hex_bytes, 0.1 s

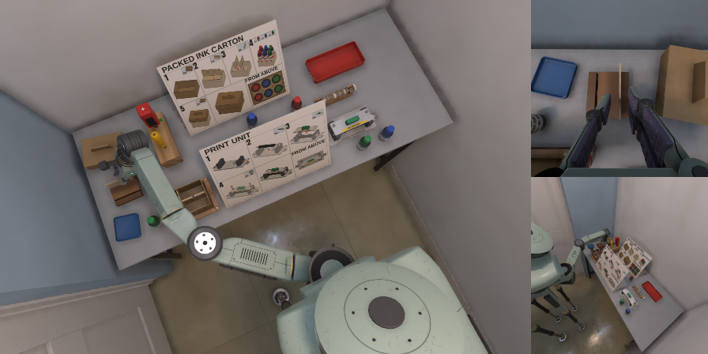R -498 1206 277, -45 87 -21, -41 0 91, 26. Base. Camera 1295, 0 97 22, 100 0 0

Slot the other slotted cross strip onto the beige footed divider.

7F7803826800800800D55800800800
